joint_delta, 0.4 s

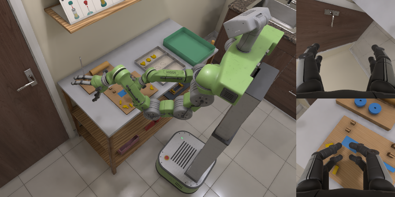R joints -42 -5 72 27 8 -69 125, 560 180 938, 53 27 -80, 46 -89 1, 17, tips 18 -16 146, 18 16 147, -18 16 146, -18 -16 146. L joints 30 20 36 96 135 127 133, 591 493 1218, 66 38 -65, -58 -29 -76, 126, tips 18 74 147, 18 -74 147, -18 -74 147, -18 74 147. Torso joints 768. Base. Camera -69 919 2190, 31 -50 -81, -78 -62 8

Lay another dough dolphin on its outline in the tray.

R416593419456426523610501t500500500i500500500m500500500r500500500 L499500500500500500500500 B500500500
